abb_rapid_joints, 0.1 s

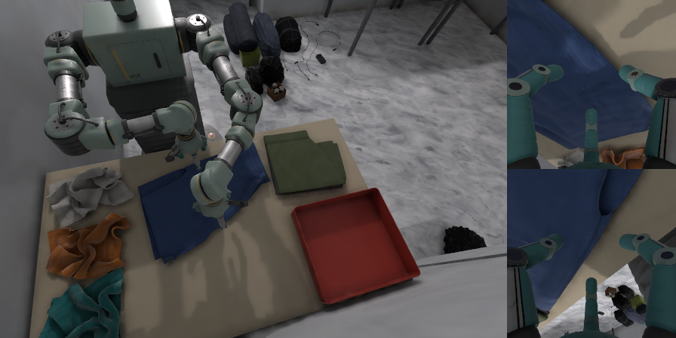R joints 95 -1 -94 97 -119 103 57, 405 99 72, 2 0 -100, -99 -16 -2, 79, tips 0 -48 147, 41 24 146, -42 24 147. L joints 88 17 -83 57 -133 116 11, 632 136 73, -1 0 -100, 99 17 -1, 79, tips 0 48 147, 42 -24 146, -41 -24 147. Torso joints 257. Base. Camera 886 153 897, -41 16 -90, 27 96 5
T_ROB_R: MoveAbsJ [94.7,-0.8,-93.8,97.4,-119.3,103.3,56.6], vmax, fine, tool0;
T_ROB_R: g_MoveTo 79.4;
T_ROB_R: Set_thumb [0.0,-47.6,146.6];
T_ROB_R: Set_index [41.3,23.7,146.3];
T_ROB_R: Set_middle [-41.6,23.8,146.5];
T_ROB_L: MoveAbsJ [88.2,16.5,-83.2,57.0,-133.3,116.3,11.2], vmax, fine, tool0;
T_ROB_L: g_MoveTo 79.5;
T_ROB_L: Set_thumb [0.0,47.7,146.6];
T_ROB_L: Set_index [41.7,-24.1,146.4];
T_ROB_L: Set_middle [-41.0,-23.8,146.7];
Set_torso [257.1];
Set_base [0.0,0.0,0.0];

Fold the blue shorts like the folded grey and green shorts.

T_ROB_R: MoveAbsJ [92.5,-1.1,-95.4,98.0,-122.4,101.9,58.4], vmax, fine, tool0;
T_ROB_R: g_MoveTo 79.9;
T_ROB_R: Set_thumb [0.0,-47.9,146.7];
T_ROB_R: Set_index [41.3,24.5,146.4];
T_ROB_R: Set_middle [-41.9,24.1,146.5];
T_ROB_L: MoveAbsJ [86.2,15.4,-83.4,54.2,-133.0,115.0,10.6], vmax, fine, tool0;
T_ROB_L: g_MoveTo 80.2;
T_ROB_L: Set_index [42.0,-24.4,146.4];
T_ROB_L: Set_middle [-41.7,-24.5,146.7];
Set_torso [255.5];
